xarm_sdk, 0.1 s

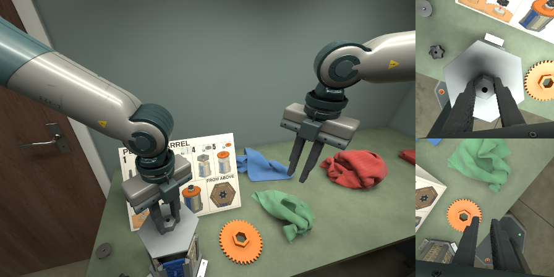R 453 -260 308, 0 0 -100, -78 -63 0, 20. L 401 68 221, 0 0 -100, 63 -78 0, 32. Base. Camera 144 -8 625, 84 -7 -54, -8 -100 0
right.set_servo_cartesian([452.6, -260.0, 307.7, -179.9, 0.1, -51.1])
right.set_gripper_position(131)
left.set_servo_cartesian([401.4, 67.9, 220.8, -179.9, -0.1, 39.2])
left.set_gripper_position(210)
base.move(0.0, 0.0, 0.0)

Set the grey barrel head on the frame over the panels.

right.set_servo_cartesian([452.9, -259.8, 307.6, -179.9, 0.1, -51.1])
left.set_servo_cartesian([400.5, 68.2, 190.2, -179.9, -0.1, 39.2])
left.set_gripper_position(143)
